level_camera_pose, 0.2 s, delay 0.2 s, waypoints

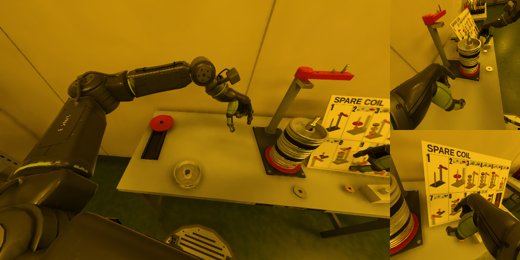R 537 381 229, -21 91 35, 71 -10 70, 29, tips 15 16 124, 15 77 126, 6 43 74, -10 41 66, -22 40 59. L 159 310 331, 22 90 -38, -88 1 -48, 40, tips 16 -9 124, 15 -85 126, 7 -44 74, -10 -41 66, -21 -39 60. Base. Head 17 45. Camera 515, 0 71 70, 100 0 0
R634595307479591535571490570029t500500500i500500500m500500500r500500500l500500500 L540577333522590462412501452040t500500500i500500500m500500500r500500500l500500500 B500500500 E500500

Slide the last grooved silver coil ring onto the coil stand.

R634595307478591534571491570029m500500499l500500499 L517587325517590459407500462039t500501500i500499500m500500499
